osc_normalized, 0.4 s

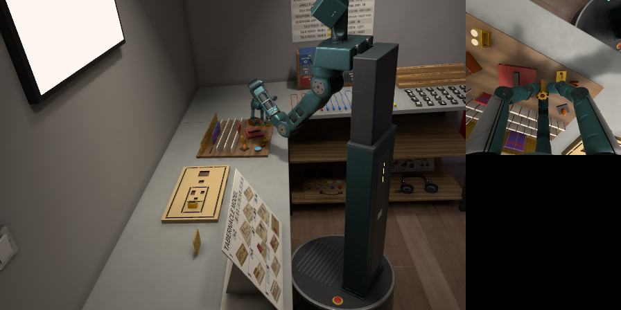R 539 -143 109, -1 -1 -100, -46 89 0, 14, tips 0 -15 151, 13 8 152, -14 8 152. Base. Camera -633 1379 992, 60 -64 -48, -77 -63 -11

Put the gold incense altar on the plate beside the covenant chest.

[-0.057, 0.580, 0.063, -0.003, 0.014, 0.409, 1.00, 0.000, 0.000, 0.000, 0.000, 0.000, 0.000, 0.000, 0.000, 0.000, 0.000, 0.000, 0.000]
